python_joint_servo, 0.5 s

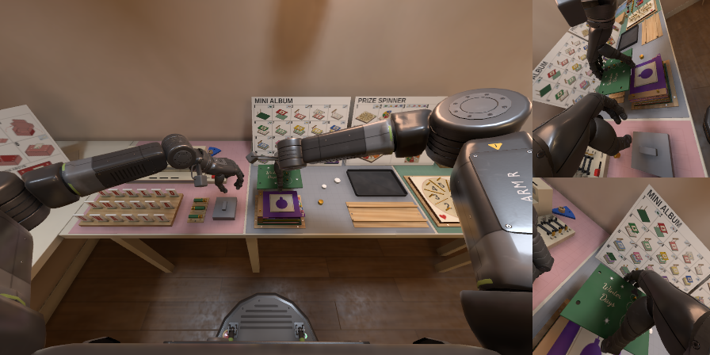R joints 102 21 -118 100 54 -61 95, 523 -47 115, 1 0 -100, 100 0 1, 96, tips 16 -16 120, 21 114 120, 4 114 120, -12 114 118, -29 107 100. L joints 80 49 -89 104 84 -48 -5, 468 124 115, -1 0 -100, -50 86 0, 27, tips 15 -25 125, 24 -68 125, 6 -68 126, -10 -40 66, -21 -39 59. Torso joints 313. Base. Head 0 47. Camera 85 1 602, 66 0 -75, 0 -100 0
right.servo_j([1.780, 0.358, -2.068, 1.739, 0.944, -1.063, 1.661])
right.gripper.move(0.096)
right.move_thumb(0.016, -0.016, 0.120)
right.move_index(0.021, 0.114, 0.120)
right.move_middle(0.004, 0.114, 0.120)
right.move_ring(-0.012, 0.114, 0.118)
right.move_little(-0.029, 0.107, 0.100)
left.servo_j([1.389, 0.857, -1.554, 1.821, 1.465, -0.829, -0.096])
left.gripper.move(0.027)
left.move_thumb(0.015, -0.025, 0.125)
left.move_index(0.024, -0.068, 0.125)
left.move_middle(0.006, -0.068, 0.126)
left.move_ring(-0.010, -0.040, 0.066)
left.move_little(-0.021, -0.039, 0.059)
torso.move(0.313)
base.move(0.000, 0.000, 0.000)
head.move(0.002, 0.820)

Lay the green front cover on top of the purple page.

right.servo_j([1.769, 0.383, -2.099, 2.011, 0.817, -1.205, 1.894])
right.move_thumb(0.015, -0.005, 0.123)
right.move_index(0.021, 0.106, 0.123)
right.move_middle(0.004, 0.111, 0.121)
right.move_ring(-0.012, 0.110, 0.119)
left.servo_j([1.398, 0.858, -1.549, 1.824, 1.470, -0.838, -0.093])
left.gripper.move(0.028)
left.move_ring(-0.010, -0.041, 0.066)
torso.move(0.309)
